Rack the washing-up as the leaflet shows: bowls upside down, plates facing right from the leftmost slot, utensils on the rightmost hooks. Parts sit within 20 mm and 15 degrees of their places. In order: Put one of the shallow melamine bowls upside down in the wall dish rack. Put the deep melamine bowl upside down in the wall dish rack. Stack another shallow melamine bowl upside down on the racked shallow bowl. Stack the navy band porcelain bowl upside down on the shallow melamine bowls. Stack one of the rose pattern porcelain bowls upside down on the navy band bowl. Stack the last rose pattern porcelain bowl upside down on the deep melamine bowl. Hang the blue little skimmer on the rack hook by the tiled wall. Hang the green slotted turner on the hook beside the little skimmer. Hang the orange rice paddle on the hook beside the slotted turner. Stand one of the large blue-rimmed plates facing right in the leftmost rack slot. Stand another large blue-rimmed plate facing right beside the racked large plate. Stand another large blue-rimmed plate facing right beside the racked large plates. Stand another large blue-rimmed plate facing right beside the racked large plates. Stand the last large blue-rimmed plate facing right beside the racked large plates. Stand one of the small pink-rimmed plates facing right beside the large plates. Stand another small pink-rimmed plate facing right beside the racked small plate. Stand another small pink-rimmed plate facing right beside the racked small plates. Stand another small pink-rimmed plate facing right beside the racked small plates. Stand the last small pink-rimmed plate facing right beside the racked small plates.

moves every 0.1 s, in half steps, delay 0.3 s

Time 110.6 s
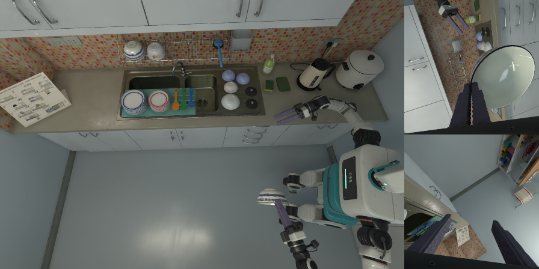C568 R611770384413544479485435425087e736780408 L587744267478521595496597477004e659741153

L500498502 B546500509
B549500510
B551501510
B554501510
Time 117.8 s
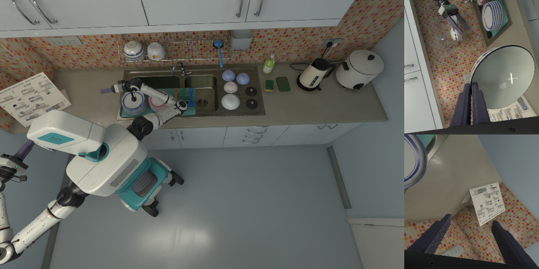C568 R345770446412544520454435439087e463780415 L271744352522521595486597482004e289741214

B525498420
B524499422
B524499425
B523498428
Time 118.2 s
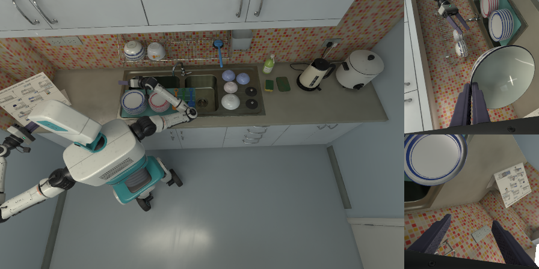C568 R373770462420544541440435453087e479780402 L277744389545521587482597486004e260741252

B522498431
B520499434
B519499438
B518499443
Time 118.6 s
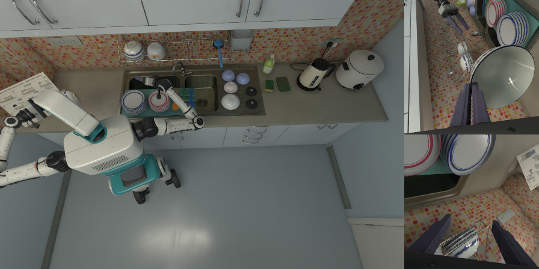C568 R401770469432544558431435468087e491780386 L291744420564521574479597490004e243741291

L500498498 B516499448
R498500500 B515500453
B513500459
B511500464
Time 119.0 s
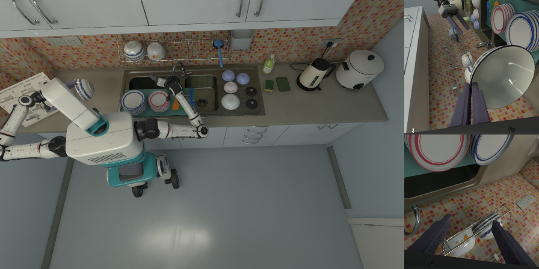C568 R425770470444544570426435482087e498780371 L308744443577521561478597494004e236741327

B509499470
L500498498 B508500476
B506500482
R498500502 L496498499 B504500488
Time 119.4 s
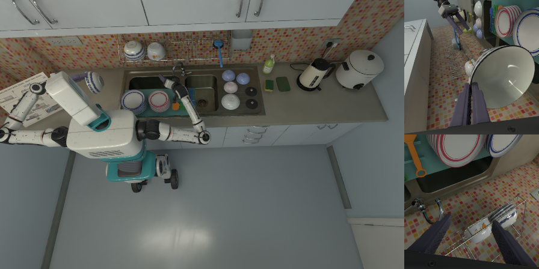C568 R440770469453544577424435491087e501780361 L321744456583521551477597497004e235741350

R498500500 B502500494
hold
hold
hold
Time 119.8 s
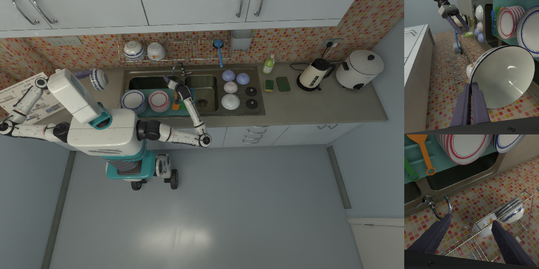C568 R446770468457544579424435495087e502780356 L326744460586521547477597498004e236741361

hold
R488500502500500502500 L494502511
R470500505499500506500 L486508525
R447500509498498513500 L475514545
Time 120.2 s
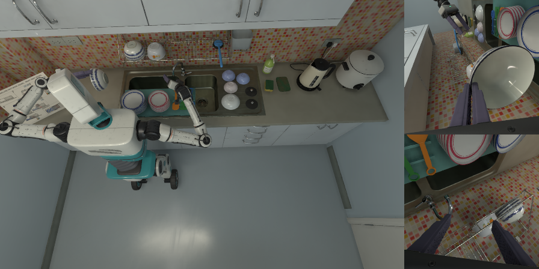C568 R446770468457544579424435495087e502780356 L326744460586521547477597498004e236741362

R427500513499498516500 L466520563
R407498516497498521500 L464522571500498498500
R398498518498496525500e475526565 L465520569502496500500
R394498518498496525500e453554571 L472514551502496500500
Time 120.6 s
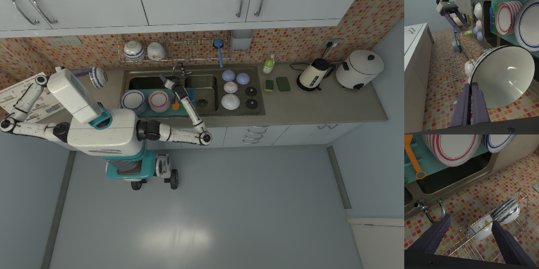C568 R437770469454542578429430495087e502779359 L322746468586521546477597498004e236742366

R389498517498496525500 L483510531
R389498517496496525500 L493504515
R390498519497496527500
R392498519498496527500
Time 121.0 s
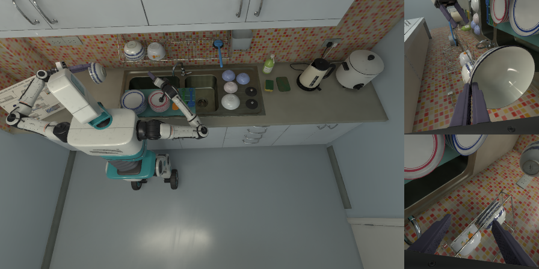C568 R415770474445534576442419495087e497785373 L315751481585521548477597498004e239744376

R391498517498498525500
R391498517496498525500
R392498519496496525500
R394498518498496525500
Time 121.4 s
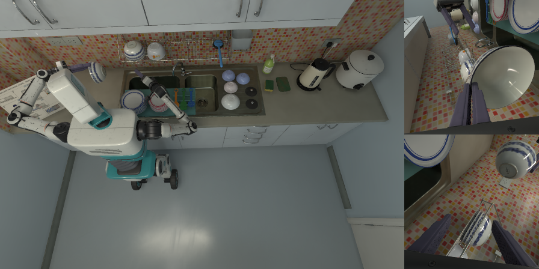C568 R390770478438525574459409496087e479798386 L315751482585521548477597498004e239745377

R394498518498498525500
R394498518496498525500
R396498518496498525500
R405498516498498523500
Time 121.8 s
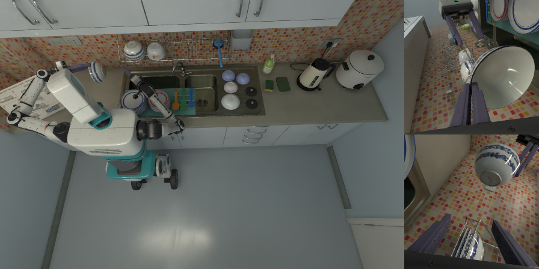C568 R366769482432514572477403497087e456807392 L315751482585521548477597498004e239745377

R419500514499498518500e433502499
R443500510498498514500
R467500508497500509500
R484502503499500504500
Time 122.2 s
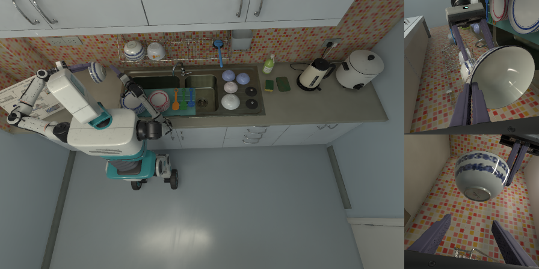C568 R344769486429504571494400499087e435811393 L315751482585521548477597498004e239745377

hold
hold
hold
hold
